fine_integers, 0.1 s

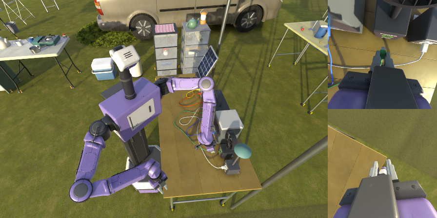R 454 -171 115, 37 -2 -93, -7 -100 0, 24. L 522 274 63, 26 29 -92, 73 -68 -1, 15. Base. Camera 677 -330 1154, -48 45 -75, 72 69 -4
45442,-17128,11514,30731,-1125,5956,2397,52188,27365,6274,-26842,-11633,-5432,1491,0,0,0

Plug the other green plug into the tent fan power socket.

45401,-17146,11545,30737,-1127,5960,2397,53789,28052,5431,-26886,-11919,-5261,37,6,1,-1
